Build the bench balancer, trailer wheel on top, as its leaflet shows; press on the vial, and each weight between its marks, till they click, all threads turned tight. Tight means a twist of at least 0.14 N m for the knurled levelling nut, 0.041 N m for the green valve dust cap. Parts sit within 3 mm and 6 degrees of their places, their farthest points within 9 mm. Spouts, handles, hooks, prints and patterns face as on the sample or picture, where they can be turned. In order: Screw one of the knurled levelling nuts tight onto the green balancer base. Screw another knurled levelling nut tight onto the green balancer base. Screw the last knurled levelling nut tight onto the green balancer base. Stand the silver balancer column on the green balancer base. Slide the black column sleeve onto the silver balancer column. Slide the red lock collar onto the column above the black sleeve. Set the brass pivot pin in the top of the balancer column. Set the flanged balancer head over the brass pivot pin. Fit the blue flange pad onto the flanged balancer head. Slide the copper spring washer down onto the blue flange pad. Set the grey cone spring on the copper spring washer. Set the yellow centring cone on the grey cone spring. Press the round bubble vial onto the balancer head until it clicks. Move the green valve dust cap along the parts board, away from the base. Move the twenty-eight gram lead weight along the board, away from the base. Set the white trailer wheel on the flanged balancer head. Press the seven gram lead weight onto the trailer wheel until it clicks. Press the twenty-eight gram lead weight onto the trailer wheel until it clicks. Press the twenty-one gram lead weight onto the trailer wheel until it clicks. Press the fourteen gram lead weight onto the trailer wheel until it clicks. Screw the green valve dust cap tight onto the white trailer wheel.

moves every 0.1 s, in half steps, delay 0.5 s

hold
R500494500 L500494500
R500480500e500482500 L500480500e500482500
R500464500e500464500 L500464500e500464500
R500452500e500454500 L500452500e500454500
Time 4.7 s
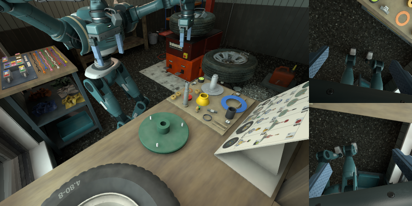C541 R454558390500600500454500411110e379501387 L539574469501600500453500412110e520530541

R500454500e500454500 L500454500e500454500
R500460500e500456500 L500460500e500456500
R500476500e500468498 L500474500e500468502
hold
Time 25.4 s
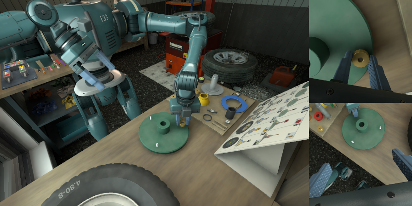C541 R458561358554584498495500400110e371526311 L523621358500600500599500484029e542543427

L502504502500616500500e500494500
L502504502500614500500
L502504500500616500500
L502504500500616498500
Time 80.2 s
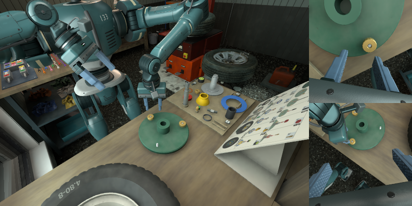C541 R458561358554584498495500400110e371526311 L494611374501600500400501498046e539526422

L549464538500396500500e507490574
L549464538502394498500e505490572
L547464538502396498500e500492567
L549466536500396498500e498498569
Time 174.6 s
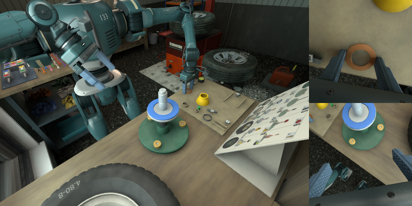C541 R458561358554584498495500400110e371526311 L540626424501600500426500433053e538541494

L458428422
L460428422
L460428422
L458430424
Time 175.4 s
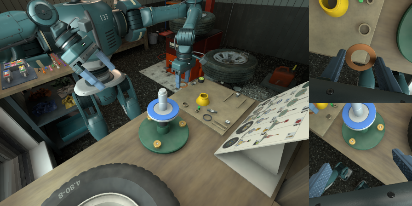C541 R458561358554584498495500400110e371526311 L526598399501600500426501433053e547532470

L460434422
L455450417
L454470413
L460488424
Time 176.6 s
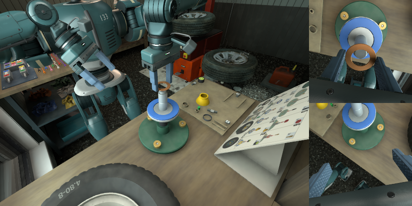C541 R458561358554584498495500400110e371526311 L502568354501600500426501433053e535515421

L500534502e504512499
L500524500
L500518500
L500518502
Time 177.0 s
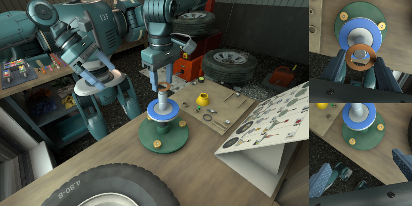C541 R458561358554584498495500400110e371526311 L502568354501600500426501433053e536514421

L500528502
L500538500
L500546500
L500546500
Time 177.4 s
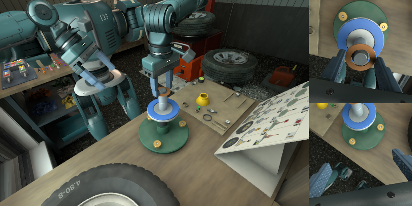C541 R458561358554584498495500400110e371526311 L502574354501600500426501433053e536516421

L500548500
L500544500
L500534500
L500524500
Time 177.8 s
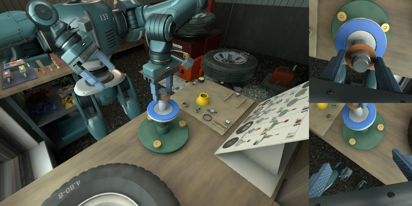C541 R458561358554584498495500400110e371526311 L502579354501600500426501433053e537519420

L500512500
L500504500
hold
hold
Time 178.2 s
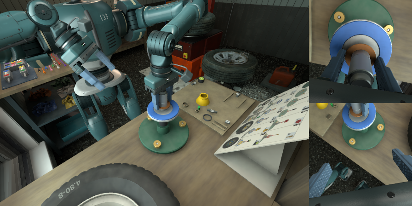C541 R458561358554584498495500400110e371526311 L502589354501600500426501433053e537524419

L500500500500500500515
hold
hold
hold
hold
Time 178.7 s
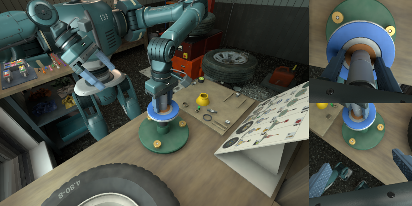C541 R458561358554584498495500400110e371526311 L502592354501600500426500433053e538525419

hold
L500478500
L500452500
L500426500e495462509
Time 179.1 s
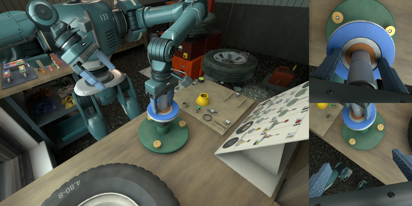C541 R458561358554584498495500400110e371526311 L502592354501600500426500433068e538525419

L502414500e494456509
L506410501500498500500e494460511
L517418505500494500489e497466517
L550450516500484500500e510482533
L580488526500474500500e521498547
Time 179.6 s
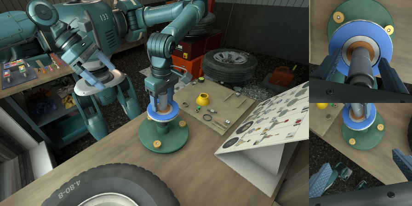C541 R458561358554584498495500400110e371526311 L502586354501600500426501433068e537521420

L589534531502470502500
L584564528500472500500
L575582523500474500500
L571586524500476500500
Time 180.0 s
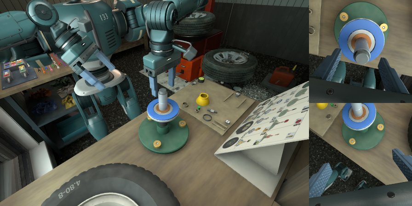C541 R458561358554584498495500400110e371526311 L505568355501600499428500431060e537514424

L569588524500476500500
L567586523500476498500
L567588523500476498500
L567586523500478500500e507530519
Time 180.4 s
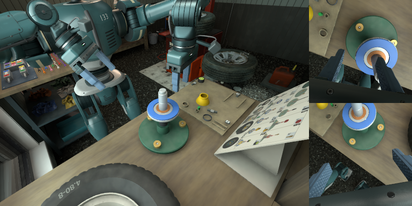C541 R458561358554584498495500400110e371526311 L522576361500600500443500418057e543520434

L569588524500478500500e506534511
L565582521500478500500
L554570519500482500500
L541550513500486498500
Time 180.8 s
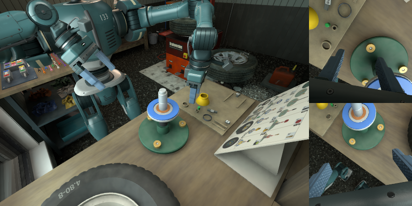C541 R458561358554584498495500400110e371526311 L535592365500600500457500410057e545527438

L521524506
L507508503
hold
L500500500
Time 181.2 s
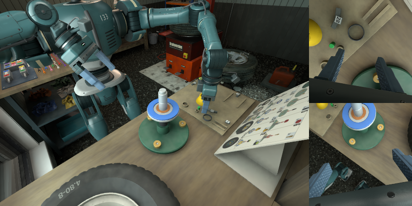C541 R458561358554584498495500400110e371526311 L550612370500600500474500404057e547536441

L500502498
L500516498
L500532498
L500540500
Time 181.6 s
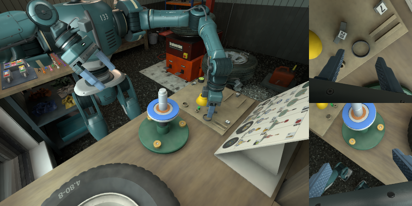C541 R458561358554584498495500400110e371526311 L554617371500600500478500402057e547538442

L500536500
L500530500
L500524498
L498514500
hold
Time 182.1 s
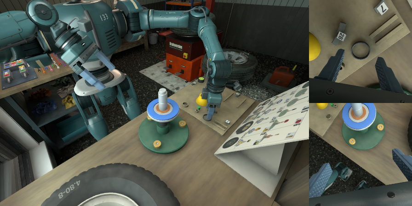C541 R458561358554584498495500400110e371526311 L555621371501600500478500403057e547541440

hold
hold
L502500500500500500480
hold
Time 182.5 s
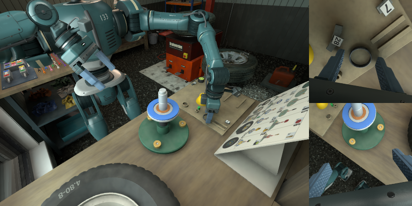C541 R458561358554584498495500400110e371526311 L554627371500600500478500403057e546543439

L500500500
hold
hold
hold
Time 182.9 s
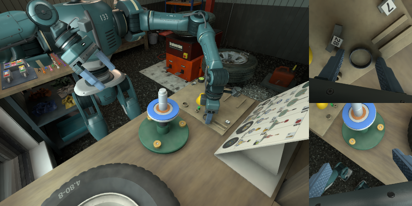C541 R458561358554584498495500400110e371526311 L554627371501600500478500403057e546543439

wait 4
L498478498
L495456497
L482432493
L466422490e501460504
L450418482e498454500
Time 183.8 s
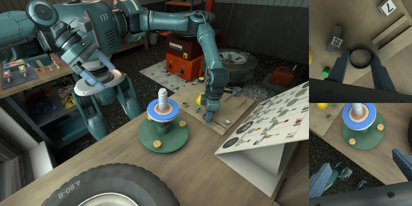C541 R458561358554584498495500400110e371526311 L555627371500600500478500403040e546543439

L440420480
L435420479
L435420477500500502500
L437420479
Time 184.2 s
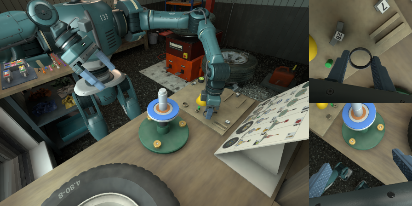C541 R458561358554584498495500400110e371526311 L552617370501600500478500403040e547537441

L435420479
L435420479
L435420479
L435420477e481456471
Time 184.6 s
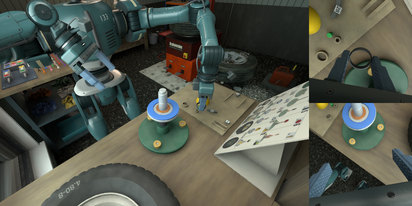C541 R458561358554584498495500400110e371526311 L541602366501600500478500403040e546531440

L435424477e476454466
L428436474
L422452475
L429474478
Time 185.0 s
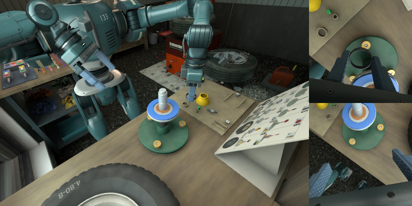C541 R458561358554584498495500400110e371526311 L526583362500600500478500403040e543522434

L446492483
L470502489
hold
hold
